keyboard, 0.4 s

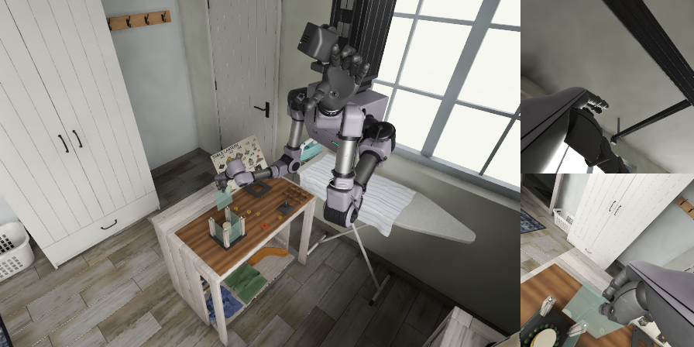R -202 1013 1173, 0 100 0, -76 0 65, 0, tips 15 41 124, 21 53 126, 5 51 126, -12 43 56, -28 40 51. L 128 196 563, -45 -25 -86, -40 91 -6, 96, tips 15 12 123, 26 -105 124, 5 -106 125, -16 -106 122, -40 -102 103. Base. Camera 1322, 0 61 79, 100 0 0

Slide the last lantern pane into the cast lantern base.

R> a23 f19 s19 e2
